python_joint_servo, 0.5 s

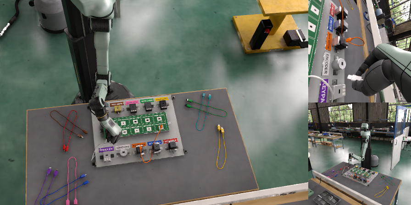R joints 40 14 115 26 -87 -65, 565 -292 952, 25 -39 -89, 90 42 7, 4, tips 20 38 149, 21 69 150, 8 54 76, -14 51 68. Torso joints 644. Base. Camera 1191 -662 2754, -33 36 -87, 63 77 8
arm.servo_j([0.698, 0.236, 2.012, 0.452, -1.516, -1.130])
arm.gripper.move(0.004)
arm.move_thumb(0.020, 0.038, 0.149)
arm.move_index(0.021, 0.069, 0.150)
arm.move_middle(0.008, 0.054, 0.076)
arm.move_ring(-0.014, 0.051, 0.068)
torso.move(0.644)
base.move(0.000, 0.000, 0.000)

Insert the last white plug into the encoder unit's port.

arm.servo_j([0.680, 0.226, 1.816, 0.737, -1.365, -1.772])
arm.gripper.move(0.000)
arm.move_thumb(0.021, 0.053, 0.144)
arm.move_index(0.024, 0.054, 0.145)
